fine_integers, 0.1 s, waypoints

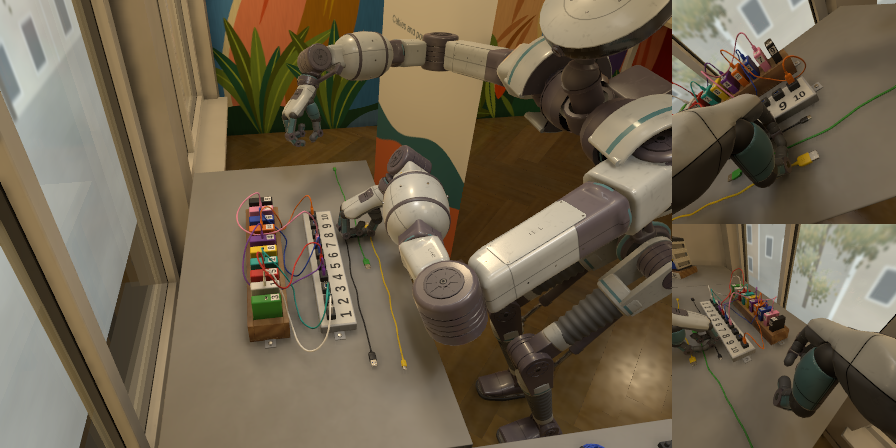R 692 -387 138, -18 34 -92, 82 57 5, 10, tips 24 37 133, 26 79 135, 8 55 92. L 591 -107 0, 1 0 -100, -100 -5 -1, 0, tips 24 -49 134, 28 -65 136, 9 -54 91. Base. Camera 811 942 880, -12 -78 -61, -99 15 0
69198,-38711,13781,-12828,-24878,-3147,991,2430,3679,13290,2628,7948,13496,846,5471,9248,59080,-10729,-9,-22688,21645,-48,0,2422,-4868,13370,2766,-6523,13582,870,-5432,9077,0,0,0

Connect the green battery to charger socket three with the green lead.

69215,-38706,13775,-12907,-24870,-3170,991,2437,3686,13290,2648,7956,13483,845,5547,9219,59606,-12716,5912,-21706,22649,-72,19,2524,-5865,12866,2968,-5517,12978,873,-5438,8318,2,-9,-1
